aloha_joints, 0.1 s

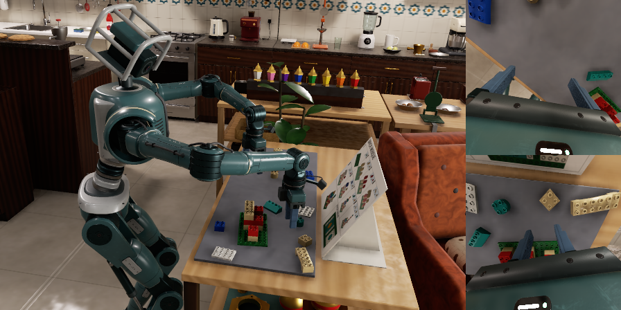R joints 96 55 -105 79 -85 80 25, 524 -379 85, 0 0 -100, -5 -100 0, 43. L joints 97 10 -101 79 -81 82 81, 487 -8 111, -1 0 -100, 24 -97 0, 107. Torso joints 372. Base. Camera 94 -1508 811, 19 90 -39, 98 -19 3
[1.685, 0.166, -1.756, 1.371, -1.420, 1.431, 1.421, 0.98, 1.672, 0.967, -1.834, 1.373, -1.478, 1.401, 0.444, 0.39, 0.372, 0.000, 0.000, 0.000]

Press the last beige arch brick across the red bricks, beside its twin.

[1.686, 0.164, -1.756, 1.371, -1.420, 1.432, 1.422, 0.98, 1.669, 0.990, -1.829, 1.329, -1.475, 1.409, 0.388, 0.76, 0.371, 0.000, 0.000, 0.000]
